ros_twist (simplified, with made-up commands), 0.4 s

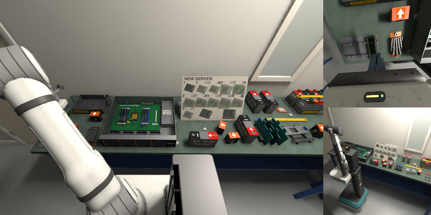R 464 -410 161, 0 0 -100, -100 1 0, 3. Base. Head -90 46. Camera -76 70 737, 0 -70 -72, -100 0 0

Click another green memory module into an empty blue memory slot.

twist: {linear: {x: -0.234, y: -0.073, z: 0.002}, angular: {x: 0.00, y: 0.00, z: 0.00}}
gripper: {position: 0.000}
cmd_vel: {linear: {x: 0.000, y: 0.000}, angular: {z: 0.000}}
head: {pan: 0.00, tilt: 0.00}
